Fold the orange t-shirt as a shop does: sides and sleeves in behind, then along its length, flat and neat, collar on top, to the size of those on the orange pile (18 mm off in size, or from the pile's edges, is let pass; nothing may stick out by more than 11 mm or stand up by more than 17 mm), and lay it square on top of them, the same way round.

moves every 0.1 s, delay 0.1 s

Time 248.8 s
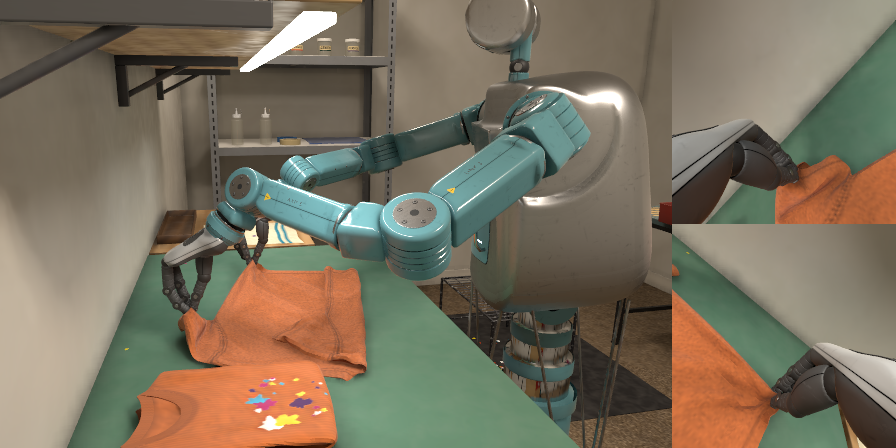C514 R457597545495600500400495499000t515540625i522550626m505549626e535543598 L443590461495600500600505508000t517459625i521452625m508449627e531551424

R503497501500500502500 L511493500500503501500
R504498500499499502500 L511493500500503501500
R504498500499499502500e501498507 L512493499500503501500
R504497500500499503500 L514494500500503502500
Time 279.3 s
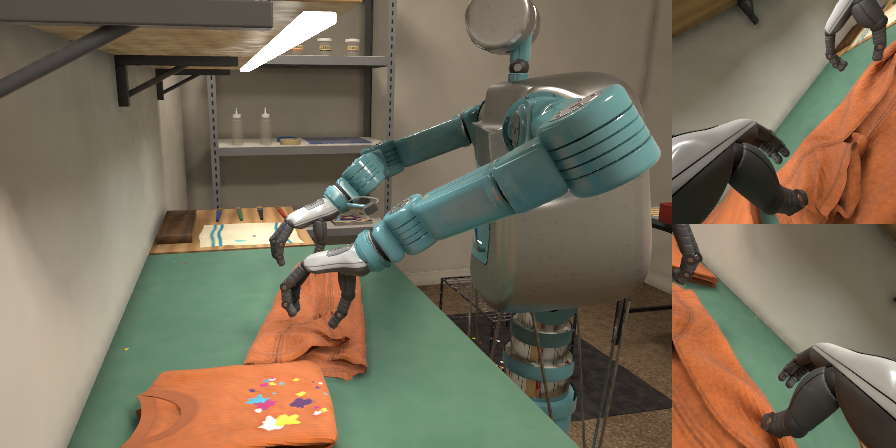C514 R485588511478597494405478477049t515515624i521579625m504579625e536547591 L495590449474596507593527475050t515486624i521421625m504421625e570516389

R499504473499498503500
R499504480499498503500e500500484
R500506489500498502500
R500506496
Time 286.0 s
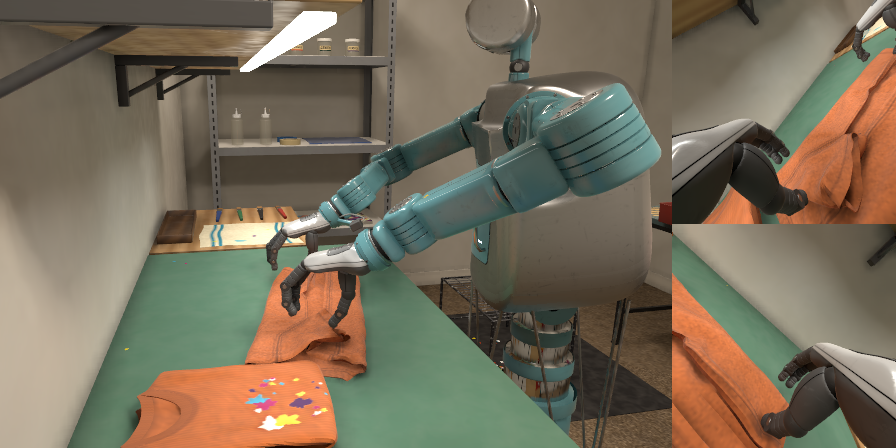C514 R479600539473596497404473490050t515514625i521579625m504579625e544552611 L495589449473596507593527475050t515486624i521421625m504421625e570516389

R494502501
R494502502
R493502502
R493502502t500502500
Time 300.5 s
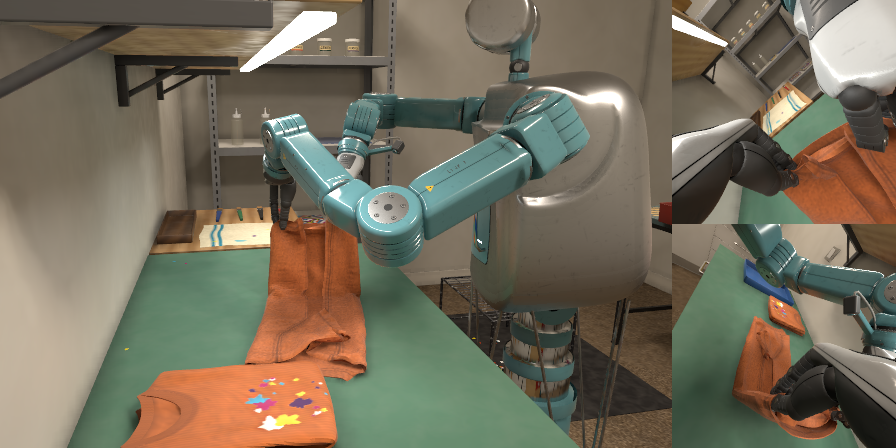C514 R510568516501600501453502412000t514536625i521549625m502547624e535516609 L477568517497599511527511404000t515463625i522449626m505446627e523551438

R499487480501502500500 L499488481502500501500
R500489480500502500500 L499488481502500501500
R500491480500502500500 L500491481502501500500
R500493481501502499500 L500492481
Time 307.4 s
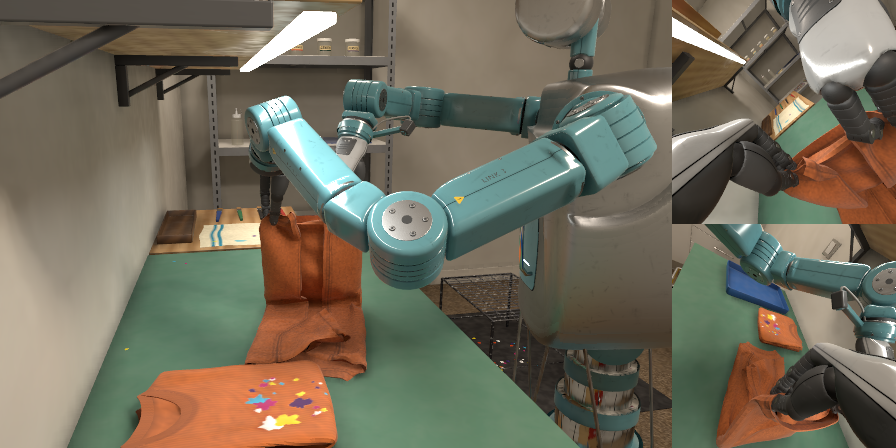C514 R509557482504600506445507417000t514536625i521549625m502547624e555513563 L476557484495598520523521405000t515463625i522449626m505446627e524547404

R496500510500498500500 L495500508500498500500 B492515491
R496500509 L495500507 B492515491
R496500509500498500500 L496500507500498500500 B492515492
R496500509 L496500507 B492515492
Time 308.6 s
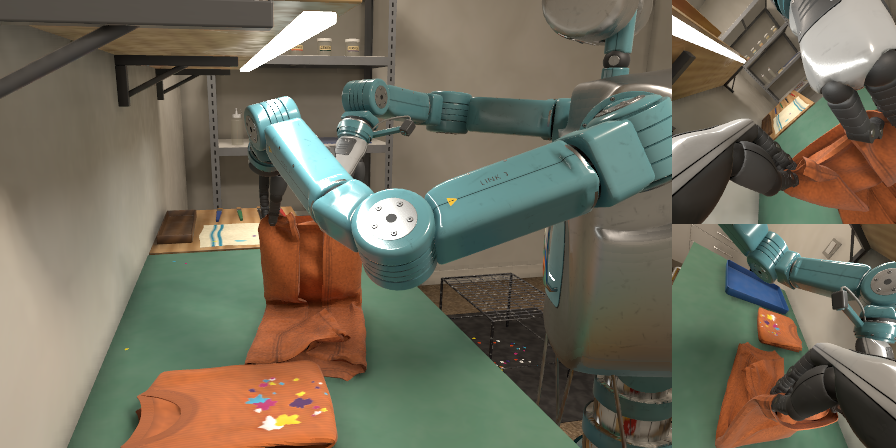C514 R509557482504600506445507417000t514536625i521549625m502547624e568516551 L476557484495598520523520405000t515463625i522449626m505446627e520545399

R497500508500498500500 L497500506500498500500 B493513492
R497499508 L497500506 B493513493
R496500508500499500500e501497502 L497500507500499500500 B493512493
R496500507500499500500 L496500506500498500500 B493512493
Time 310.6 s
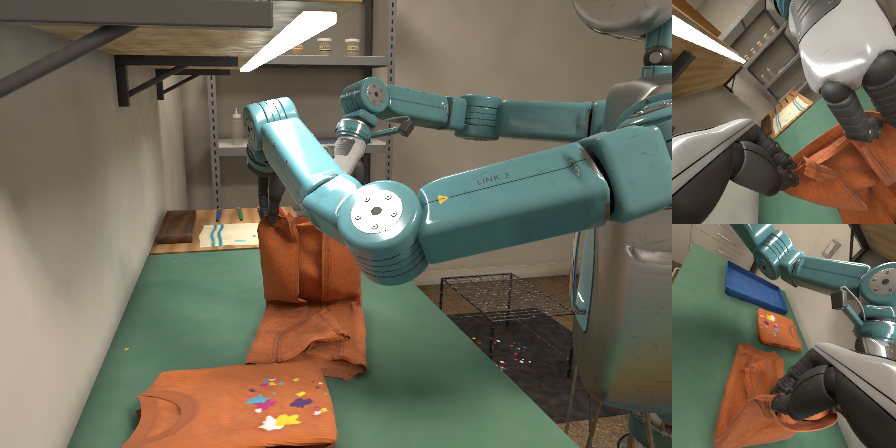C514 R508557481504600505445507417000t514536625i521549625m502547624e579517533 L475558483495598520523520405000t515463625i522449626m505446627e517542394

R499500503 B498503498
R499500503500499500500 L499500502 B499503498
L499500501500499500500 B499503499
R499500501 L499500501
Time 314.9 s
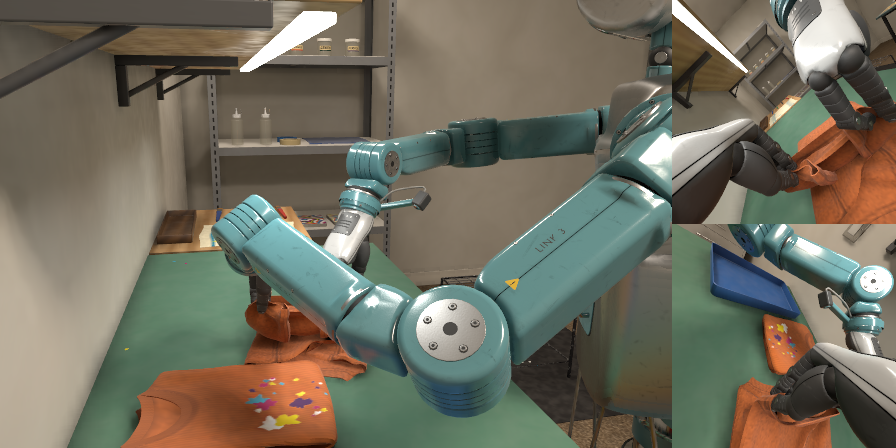C514 R508582440504600506439507421000t514536625i521549625m502547624e570528508 L475582443495595532514533407000t515463625i522449626m505446627e529560357

R500507496 L500507497
R500507497500501500500 L500507497
R500507498 L500507497
R500506499 L500506498
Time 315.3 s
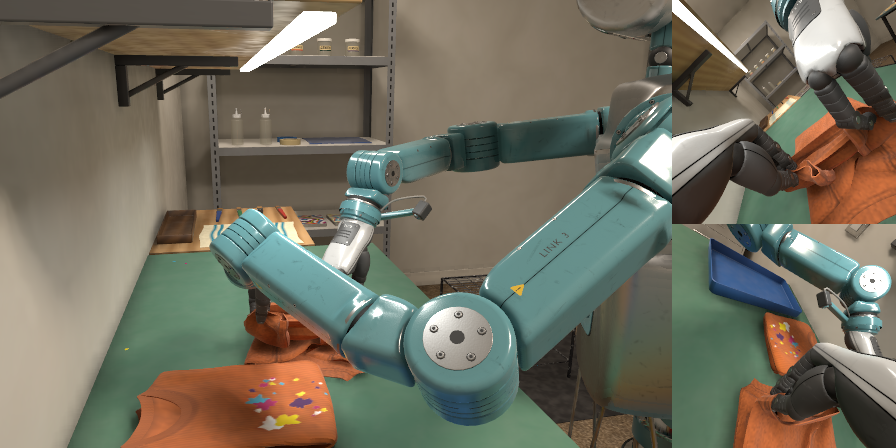C514 R508585439504600506438507422000t514536625i521549625m502547624e570529506 L475585441495594533514533407000t515463625i522449626m505446627e530561356

R500505499 L500505499501501500500
hold
L500501500
hold
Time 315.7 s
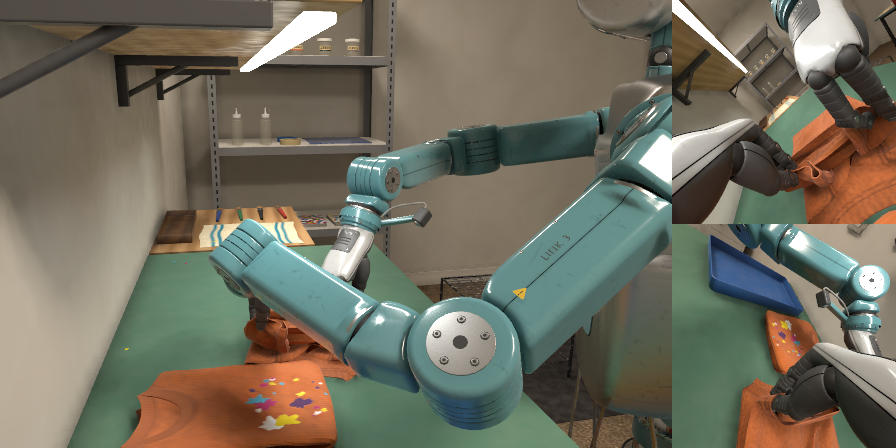C514 R508587438504600506438507422000t514536625i521549625m502547624e570531506 L475587440496594534514534407000t515463625i522449626m505446627e531562356

L500500500
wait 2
R500500498 L500500498
R500501496501501499500 L500500496
R500501495 L500501495501500501500
R500501495501500499500 L500502495
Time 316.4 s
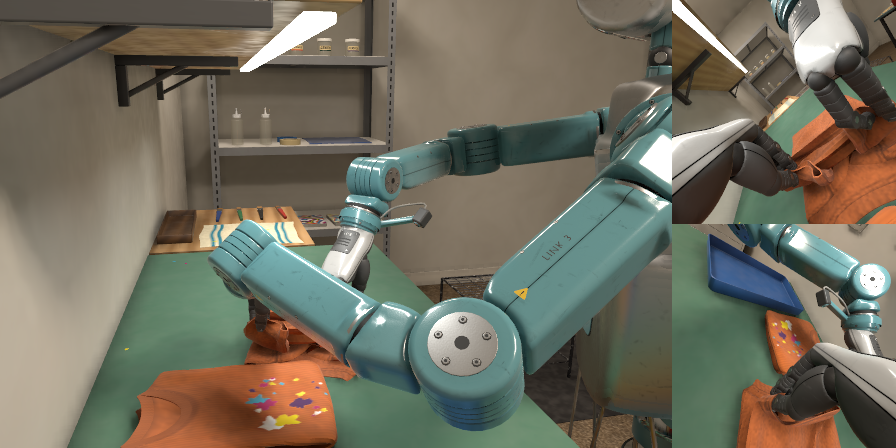C514 R508588437505600506438508422000t514536625i521549625m502547624e570531505 L475587439495594534513534407000t515463625i522449626m505446627e531562355

R500502495501500499500 L501502495501500500500
R501502494502500499500 L501502494501500500500
R501503493502500499500 L500503494502500500500
R500503494502500499500 L500503494
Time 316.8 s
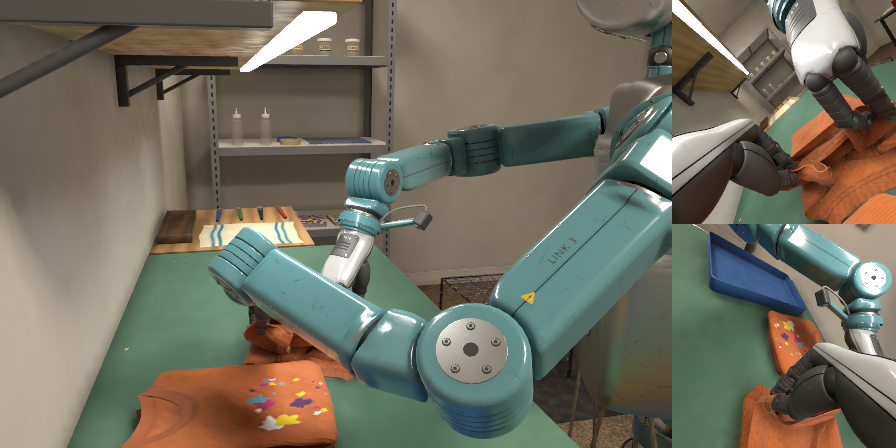C514 R508588435507599509438511422000t514536625i521549625m502547624e569530502 L475588437495593536513536408000t515463625i522449626m505446627e532562353

R500504495 L500504494
R500505495501500499500 L501505495
R500506495501500499500 L501506496
R501506495502500499500e500507490 L500506496
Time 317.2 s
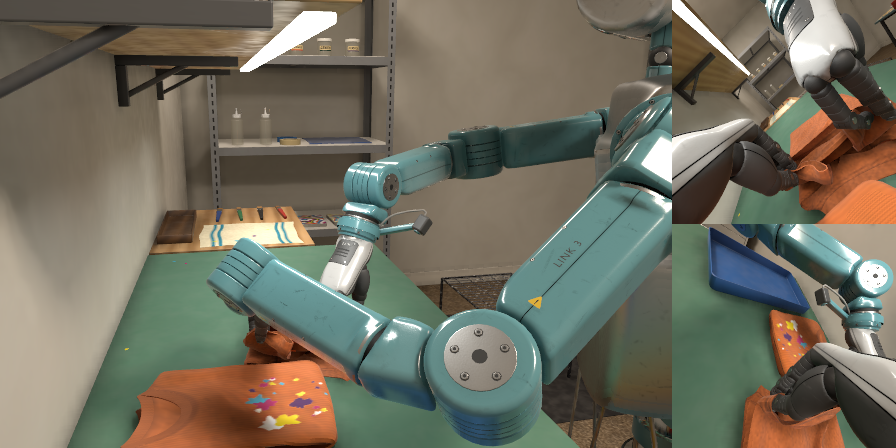C514 R508590433508599510438513423000t514536625i521549625m502547624e569531498 L475590435495593537513537408000t515463625i522449626m505446627e534563352

R500507496502500499500e501507491 L500506496
R500507496501500499500 L500507497
R500508497501500499500 L500507497
R500507498501500499500 L500506498
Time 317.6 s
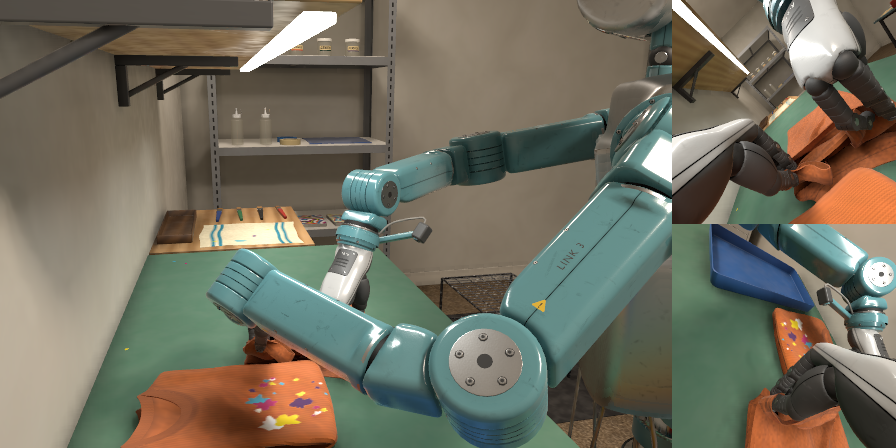C514 R508593431510599512438516423000t514536625i521549625m502547624e569533494 L475593433495593537513537408000t515463625i522449626m505446627e535564351

R500506498 L500506498
R500505498 L500505499
hold
hold
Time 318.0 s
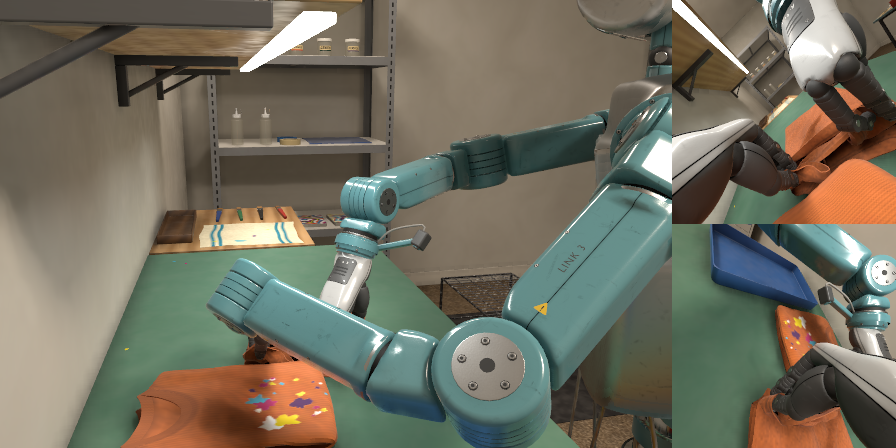C514 R508596430510599513439517423000t514536625i521549625m502547624e569535492 L475595433495593537513537408000t515463625i522449626m505446627e535564351

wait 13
R500500501
R500501502 L500501502498500500500
R501501503 L500501503497500500500
R501501503 L500500504496500500500
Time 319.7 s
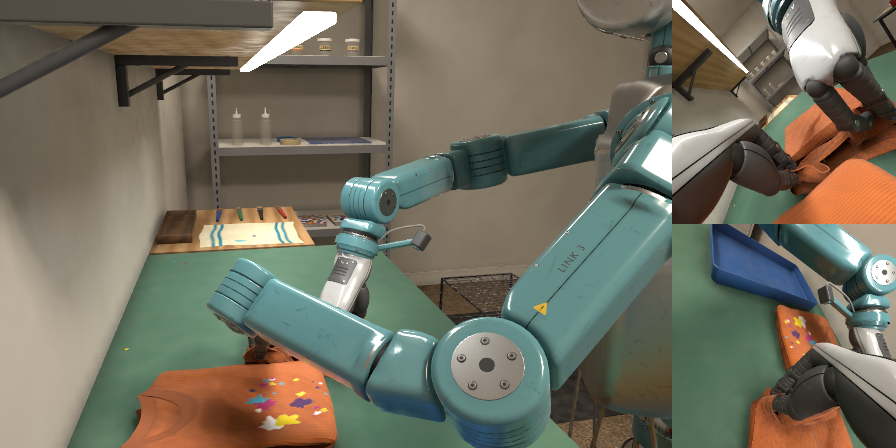C514 R508596431510599513439517423000t514536625i521549625m502547624e569535492 L475595433495593536513536408000t515463625i522449626m505446627e535564352

R500501503 L500500504495500499500
R500501504501500499500 L499501503495500499500
R500501504 L499501503496499499500
R500500503500500500500 L500501503496500499500
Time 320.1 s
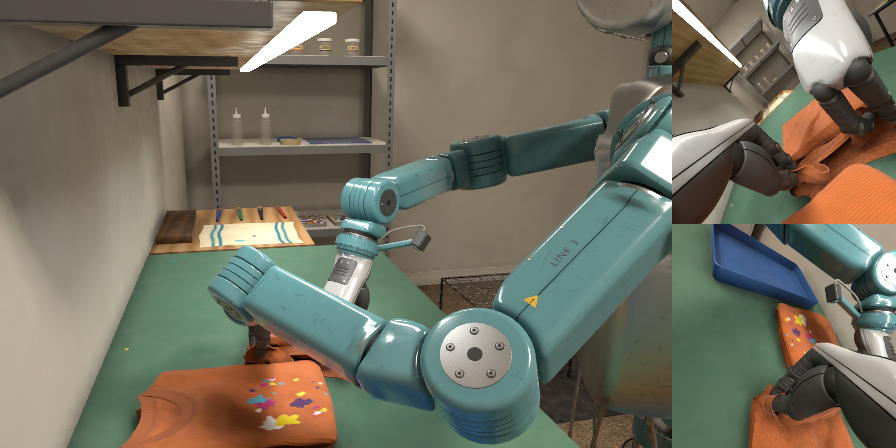C514 R509596432511598514439517423000t514536625i521549625m502547624e569535493 L475596434496595529514530405000t515463625i522449626m505446627e533563353

R500500503 L500500504497500500500
R500501503 L499500503497500500500
hold
hold
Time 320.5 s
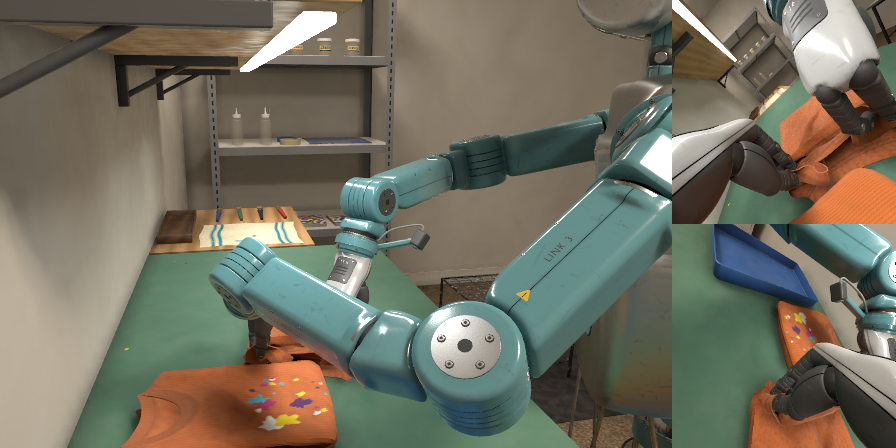C514 R509596434511598514439517423000t514536625i521549625m502547624e569535495 L475596435496597524514525404000t515463625i522449626m505446627e532562355

hold
hold
R499500499t504530487i497482491m502495497 L500500499497500499500t504471487i497519491m500512493
R498500497t503516494i499495497m502503499 L501500498493500499500t502485494i498506496m499503496
R498500497t501499499i500511501m501512501 L501499498492500499500t501501498i499491500m499492498
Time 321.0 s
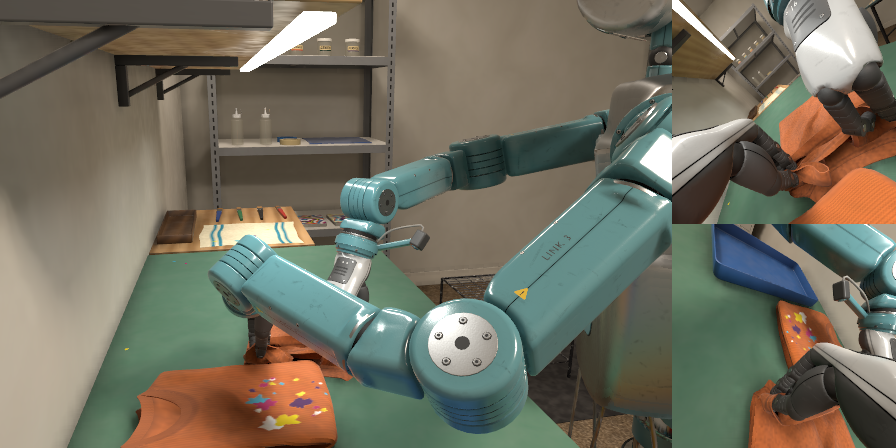C514 R508596434511598514439517423000t514536625i521549625m503547624e569535494 L475596435497597522514523404000t515463625i522449626m505446627e531561355

R498500497t501493499i500515501m500512500 L500499498492500499500t501508499i500487500m500489499
R498500497t501490500i499518501m501515502 L500499497492500498500t501510500i500486500m500490499
R497500496i499510499m501509501 L500498497492500498500t500509501i500491500m500494500
R497500497t500497500i499503499m501505501 L501498498492500499500t500503501i500497500m500499500
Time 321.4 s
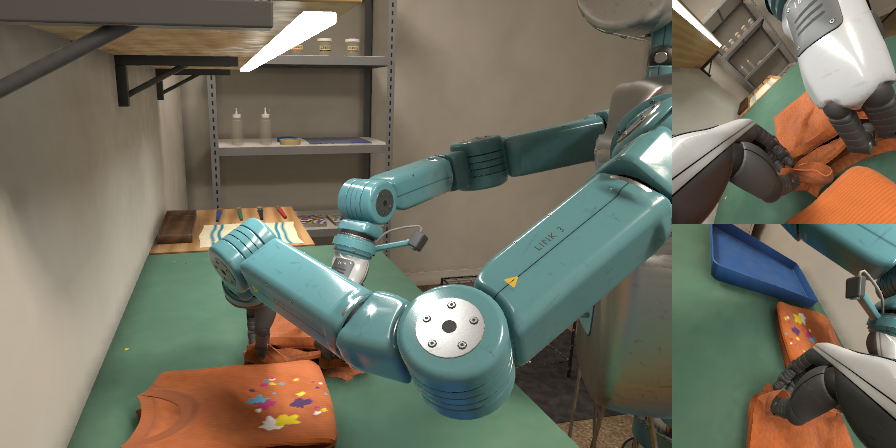C514 R508596432511598514439517423014t515532624i522562626m504560624e569535492 L475596434499599511514511402016t515468624i521438626m504436625e528559357

R498500497i500498499 L501498498492500499500i500501500
Rm500499500 L500499499
R499500499 L499500499498500500500
R499500499 L500500499
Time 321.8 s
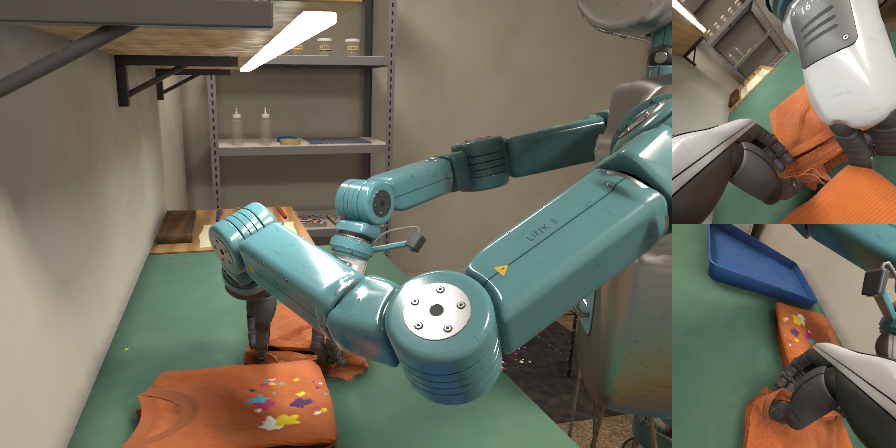C514 R507596431511598514439517423021t515529624i521565625m505565625e569535490 L476595432500600500515500401021t515471625i521435626m504435625e526557359

R500500498t500502500 L500499498
R500499497t500506499i500497499m500498499 L500498497
R500499496t501509498i500495499m500497499 L500498497
R500497496 L501497496
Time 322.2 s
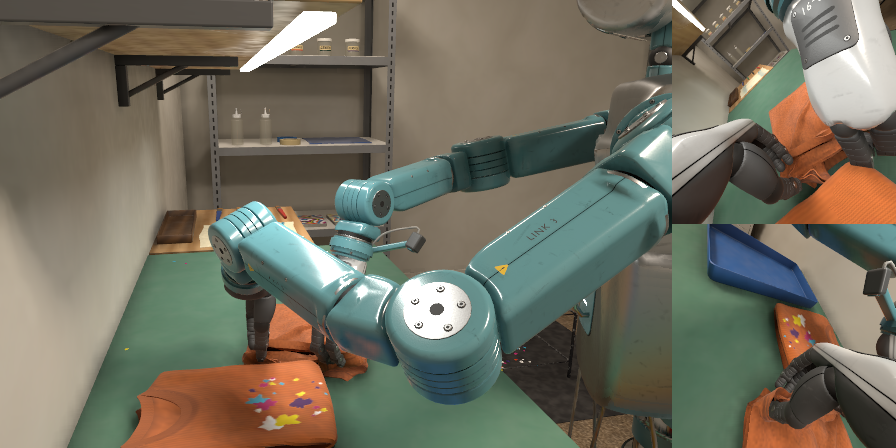C514 R506596430511598514439517423018t515531624i521564625m505564625e569535489 L476595432500600500515500401021t515471625i521435626m504435625e526556358

R500496496t500503499i500498500 L500496495
R500496495t500499500 L500495495
R500496495t499497501i500501500 L500495495e499495494
R500494495500501500500t499496501i500502500 L500494495502500500500e500495493
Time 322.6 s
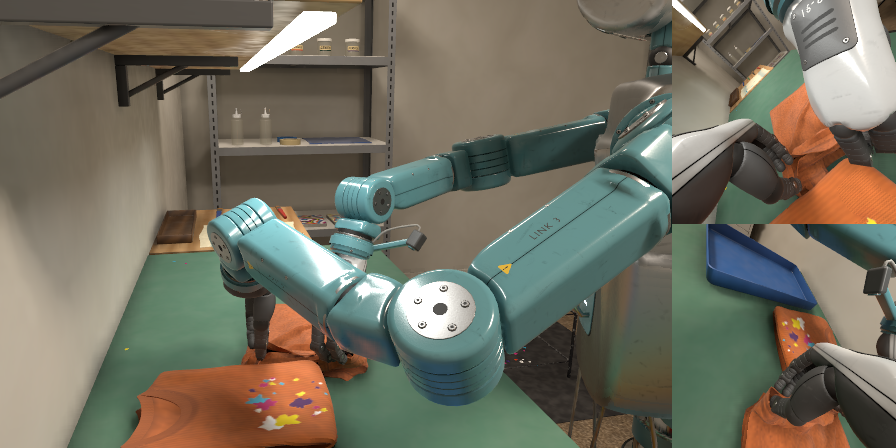C514 R506595428511598514439517423009t516537622i521560624m505561624e569534487 L476593430500600500515500401021t515471625i521435626m504435625e527556357

R500493496i500502501m500501501 L500493494503500500500
R500492495500502500500t500497501 L501491494503500500500
R500491496500502500500i500501501 L500490494504500501500
R500488497500503501500t500496501i500502500m500502500 L500490495505500501500
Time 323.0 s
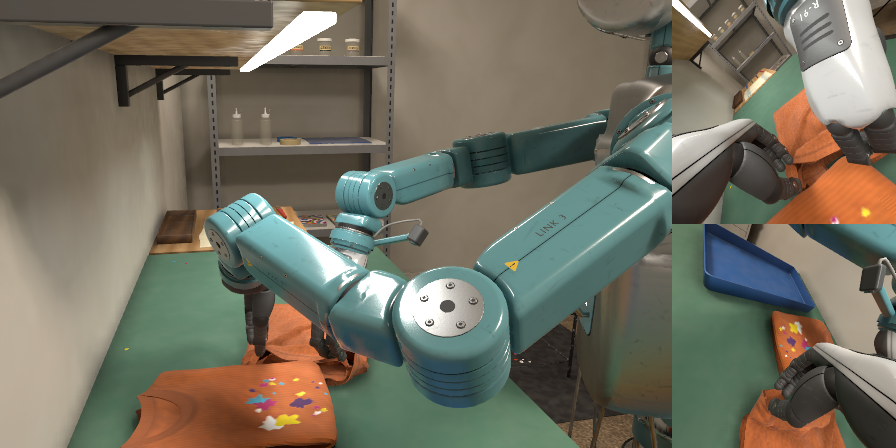C514 R506592426511598513437517424014t515533623i521562625m505562625e569533486 L476590427500600503515503401021t515471625i521435626m504435625e527554353

R501487499499505501500 L500489497506500501500
R501487501498506501500 L500487499507500501500
R500486502498507502500 L500486499508500501500
R500485502498508502500e499488512 L500486500508500501500
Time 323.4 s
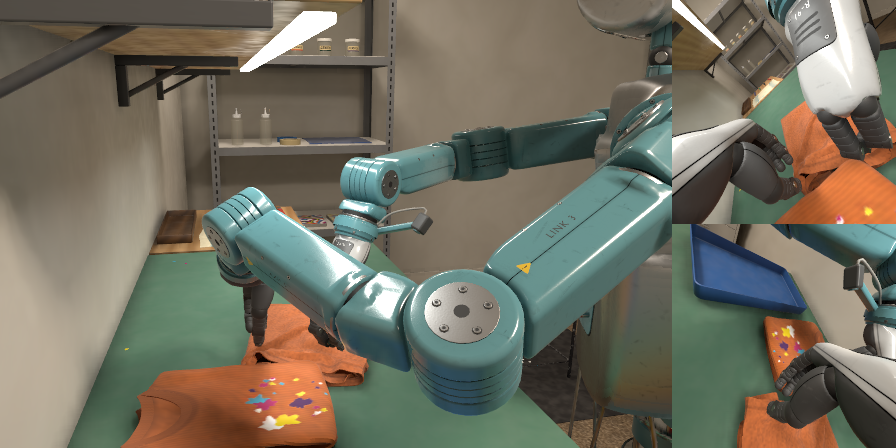C514 R507587426511599511432516428019t515530624i521564625m504564625e568530489 L476585426498599512515512402020t515471625i521435626m504435625e529554350

R500485503498507502500 L500486500508500501500
R500487503498506501500 L500488501507500501500
R500489503498505501500 L500490501505500501500
R500493502
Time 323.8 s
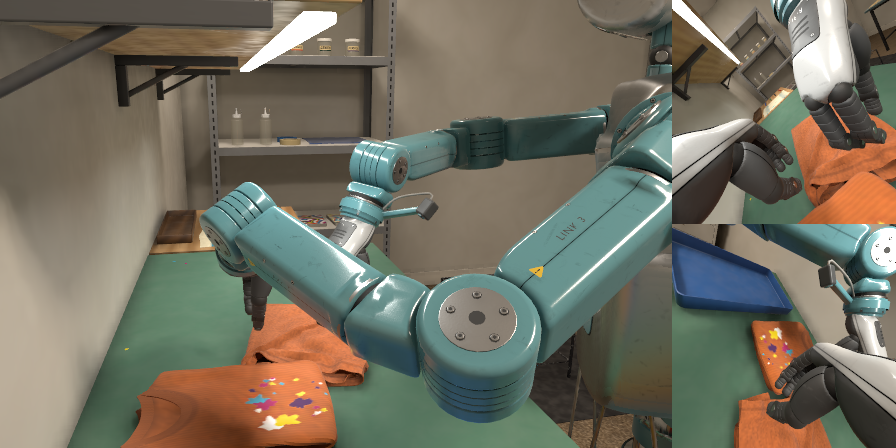C514 R507581427509599508425512435019t515530624i521564625m504564625e568526493 L476579427497597523514523404020t515471625i521435626m504435625e530554347

L500498500501500500500
hold
hold
R502500504500503500500t500497500i500503500m500503500 L499501504t500502500i500498500m500498500
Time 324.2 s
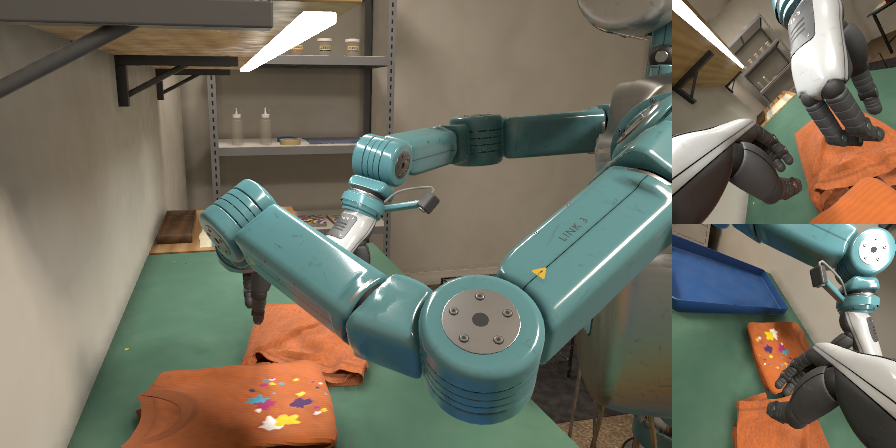C514 R507579427508599506423510437019t515530624i521564625m504564625e568525495 L476577427496597526514526404020t515471625i521435626m504435625e531554347

R503500509500506500500t500491500i500508500m500509500 L498500507499501500500t500507500i500493500m500493500
R503500512500507500500t500489500i500510500m500510500 L498500509498502500500
R504501513500508500500t500492500 L497500509498502500500
R505501514500509500500 L497500510499502500500
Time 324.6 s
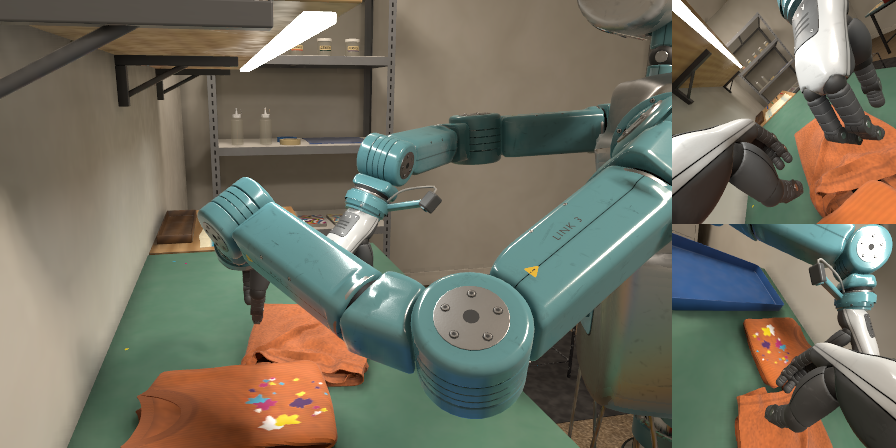C514 R508579430509599506419510442033t515523624i521571625m504571625e568525498 L475578429497597524513525404031t515476625i521430626m504430625e529554349

R505501515501510500500 L497500511499502500500
R505501516501511500500 L497501512498502500500t500501500
R505500517500512500500e503506515 L497500512498502500500
R505500518500512500500 L497500514498503500500
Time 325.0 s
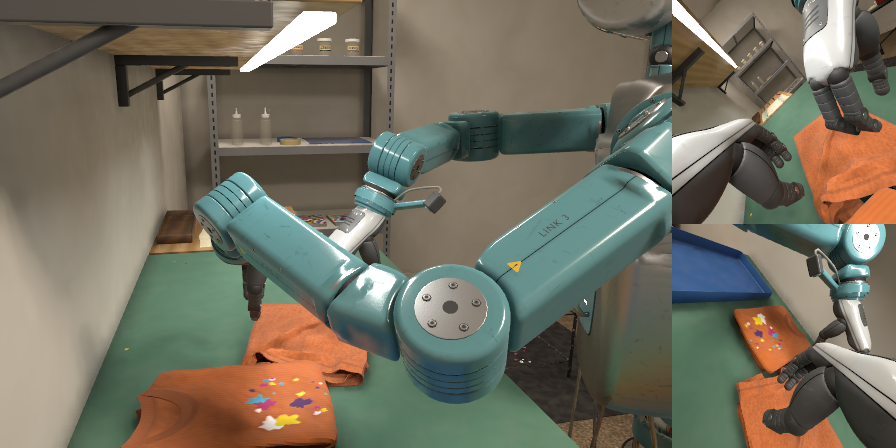C514 R510579436509599505411510455040t515519624i521575625m504574625e569524505 L474578434498597522510522403034t515478625i521429626m504428625e526554355

R505501519500513499500 L497501514498503500500
R504501519500513500500 L497501515498503500500
R504502519500514500500 L497501515497502500500
R504502519500514500500 L498501516497503500500
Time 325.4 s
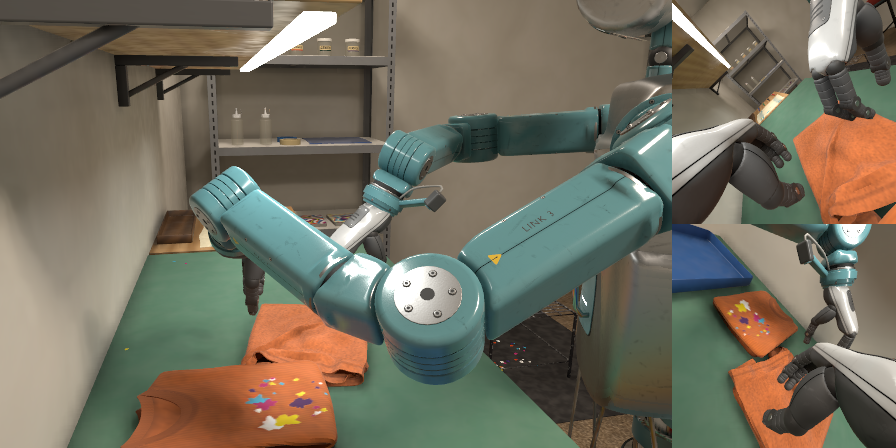C514 R512579444510599503404510473040t515519624i521575625m504574625e571525511 L473578440499598520506520402035t515478625i521429626m504428625e523553362

R503502519500514500500 L498501517498503500500
R502502518500515499500 L498501517498503500500
R502502518500515499500 L499502516497503500500
R501502517500515500500 L499502516497503500500
